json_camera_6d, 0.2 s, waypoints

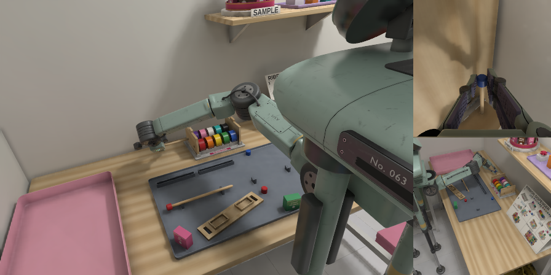R -200 37 1183, 3 22 98, -32 -92 21, 20. Base. Camera 668, -7 -86 -51
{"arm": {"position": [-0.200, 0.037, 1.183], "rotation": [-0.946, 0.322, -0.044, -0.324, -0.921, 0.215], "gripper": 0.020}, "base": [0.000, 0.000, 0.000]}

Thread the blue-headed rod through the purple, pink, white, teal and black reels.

{"arm": {"position": [-0.169, 0.028, 1.193], "rotation": [-0.946, 0.323, -0.041, -0.324, -0.921, 0.218], "gripper": 0.011}, "base": [0.000, 0.000, 0.000]}
